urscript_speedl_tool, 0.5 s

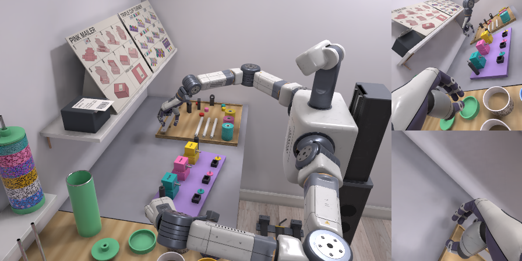R -118 745 1353, -1 100 -1, -100 -1 3, 40, tips 15 19 124, 24 74 126, 6 75 125, -10 40 66, -21 39 60. L -79 689 662, -12 94 32, 31 34 -89, 5, tips 15 -37 124, 24 -57 125, 6 -56 126, -10 -40 66, -22 -39 60. Base. Camera 861, 1 50 87, 100 -1 0

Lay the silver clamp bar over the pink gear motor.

speedl(in_tool([-0.283, 0.015, 0.010, 0.00, -0.02, 0.14]), a=5) # right
rq_move(147) # right
set_thumb([0.000, 0.000, 0.000]) # right
set_index([0.000, 0.000, 0.000]) # right
set_middle([0.000, 0.000, 0.000]) # right
set_ring([0.000, 0.000, 0.000]) # right
set_little([0.000, 0.000, 0.000]) # right
speedl(in_tool([0.000, 0.000, 0.000, 0.00, 0.00, 0.00]), a=5) # left
rq_move(243) # left
set_thumb([0.000, 0.000, 0.000]) # left
set_index([0.000, 0.000, 0.000]) # left
set_middle([0.000, 0.000, 0.000]) # left
set_ring([0.000, 0.000, 0.000]) # left
set_little([0.000, 0.000, 0.000]) # left
set_base([0.000, 0.000, 0.000])
